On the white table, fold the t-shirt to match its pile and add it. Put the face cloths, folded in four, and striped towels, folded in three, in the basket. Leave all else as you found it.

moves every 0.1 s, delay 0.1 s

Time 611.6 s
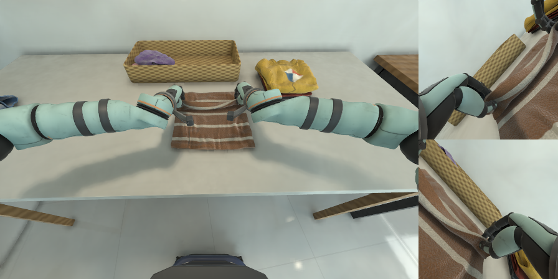C554 R525591359495590544491456589001t514535602i518549605m504548604e595551284 L474590354505590544491544411000t515464603i518452605m504455603e401550285 E500534

R501489507 L501486509
R500488509 L501486511499500500500
R500490513 L501487515
R500492516 L500490517
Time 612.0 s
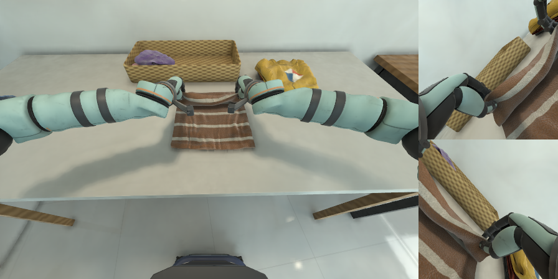C554 R525586363496590543491456590001t514535602i518549605m504548604e594549285 L474584359504590543491543410000t515464603i518452605m504455603e404546286 E500534

R500495513500500500500 L499494513
R500499505 L500499505
R500505496e498501501 L500507496
R500510491 L500514490
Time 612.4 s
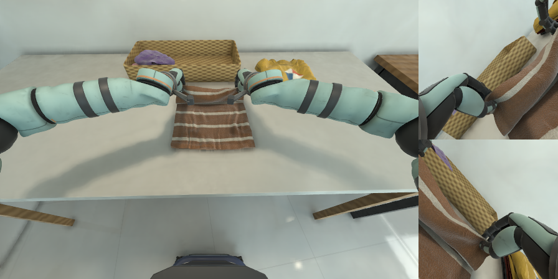C554 R525586368496590543491457590001t514535602i518549605m504548604e592548286 L474583364504590543491543410000t515464603i518452605m504455603e405546287 E500534

R500511490 L500514489e499507499
R500509491 L500512491
R500506494 L500508494
R500504496 L500505495
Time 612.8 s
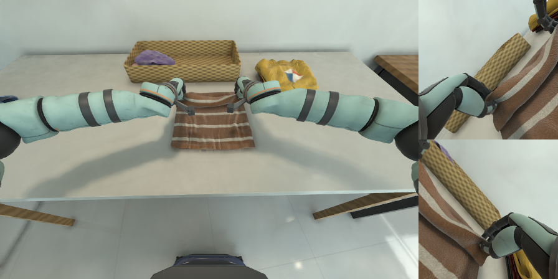C554 R525591364496590543491456590001t514535602i518549605m504548604e593551285 L474590360504590543491543410000t515464603i518452605m504455603e404550286 E500534

R500501497 L500502497
hold
hold
hold
R500494500 L500494499
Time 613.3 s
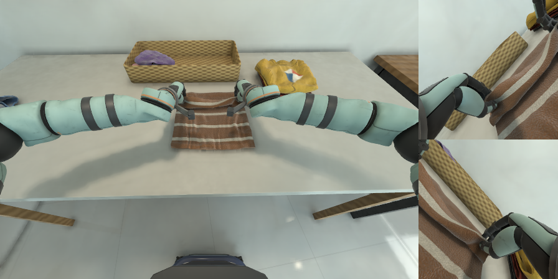C554 R525592363496590543491457590001t514535602i518549605m504548604e593551285 L474592360504590543491543410000t515464603i518452605m504455603e404550286 E500534

R500490500 L500489500
R500486501 L500484502
R500483503 L500480504501500501500
R500481506 L500477507
